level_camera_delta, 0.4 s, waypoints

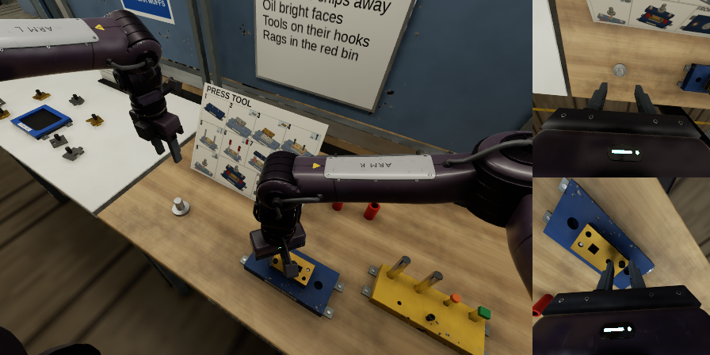R 25 585 256, 0 100 0, -95 0 -30, 26. L -250 444 473, 0 100 0, 86 0 -51, 49. Base. Camera 665, 0 75 66, 100 0 0

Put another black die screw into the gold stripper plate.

R557479480500455500503 L500499500 B500500500
